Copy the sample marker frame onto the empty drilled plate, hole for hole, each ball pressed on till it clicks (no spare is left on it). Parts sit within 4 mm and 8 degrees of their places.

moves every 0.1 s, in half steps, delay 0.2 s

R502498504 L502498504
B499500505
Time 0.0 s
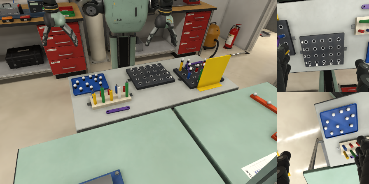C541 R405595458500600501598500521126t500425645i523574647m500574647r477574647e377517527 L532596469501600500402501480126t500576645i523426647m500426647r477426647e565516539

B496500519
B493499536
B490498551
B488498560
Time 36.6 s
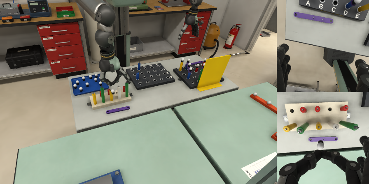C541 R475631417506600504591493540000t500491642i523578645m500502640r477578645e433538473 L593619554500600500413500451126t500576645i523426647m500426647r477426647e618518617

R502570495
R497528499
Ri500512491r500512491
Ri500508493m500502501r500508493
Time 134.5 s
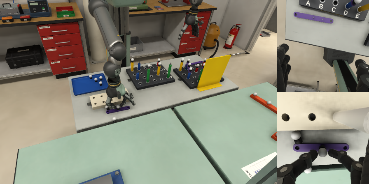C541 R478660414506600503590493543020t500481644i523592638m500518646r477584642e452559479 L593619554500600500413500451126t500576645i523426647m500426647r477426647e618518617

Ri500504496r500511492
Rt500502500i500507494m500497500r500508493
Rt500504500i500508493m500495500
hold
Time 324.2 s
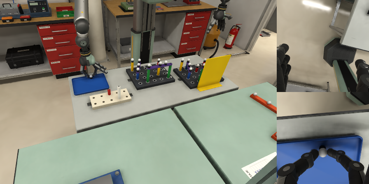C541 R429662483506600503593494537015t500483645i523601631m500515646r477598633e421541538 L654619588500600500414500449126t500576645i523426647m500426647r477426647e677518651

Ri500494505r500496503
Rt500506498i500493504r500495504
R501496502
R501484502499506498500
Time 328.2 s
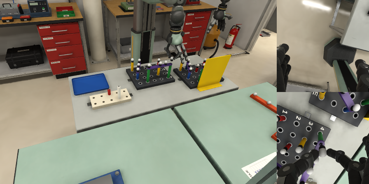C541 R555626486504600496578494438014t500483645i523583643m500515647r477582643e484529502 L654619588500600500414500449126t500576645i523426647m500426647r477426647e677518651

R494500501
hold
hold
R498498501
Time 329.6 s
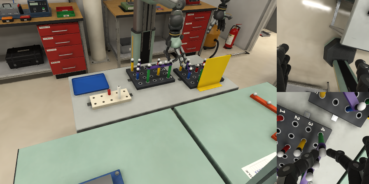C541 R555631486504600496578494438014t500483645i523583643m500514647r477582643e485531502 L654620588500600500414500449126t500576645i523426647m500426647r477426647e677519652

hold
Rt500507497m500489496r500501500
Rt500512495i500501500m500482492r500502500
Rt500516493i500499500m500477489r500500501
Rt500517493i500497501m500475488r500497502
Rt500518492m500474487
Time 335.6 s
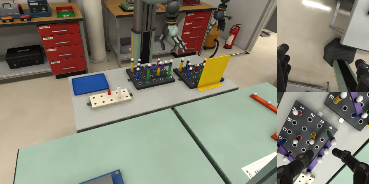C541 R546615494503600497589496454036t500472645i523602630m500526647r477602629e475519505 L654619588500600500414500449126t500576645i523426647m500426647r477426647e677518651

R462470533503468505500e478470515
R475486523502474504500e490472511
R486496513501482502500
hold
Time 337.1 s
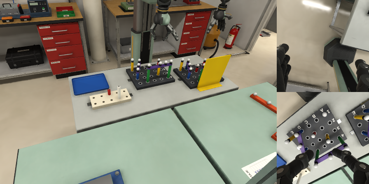C541 R534605504499600500599501486036t500472645i523602629m500526647r477602629e466509510 L654619588500600500414500449126t500576645i523426647m500426647r477426647e677518651

done
